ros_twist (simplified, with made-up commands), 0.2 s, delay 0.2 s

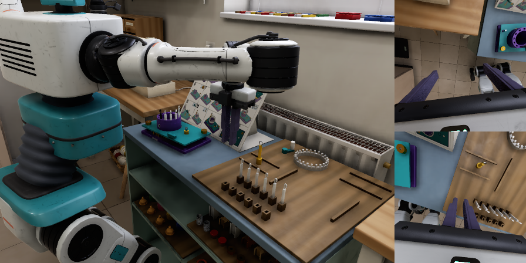R 348 -335 846, 1 1 -100, -7 -100 -1, 16. L 399 324 1007, 0 0 -100, 0 -100 0, 128. Base. Camera -358 -750 1236, 73 55 -41, 61 -79 1

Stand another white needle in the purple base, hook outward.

right_twist: {linear: {x: -0.034, y: -0.073, z: -0.010}, angular: {x: 0.01, y: 0.01, z: -0.23}}
right_gripper: {position: 0.016}
left_twist: {linear: {x: 0.000, y: 0.000, z: 0.000}, angular: {x: 0.00, y: 0.00, z: 0.00}}
left_gripper: {position: 0.128}
cmd_vel: {linear: {x: 0.000, y: 0.000}, angular: {z: 0.00}}
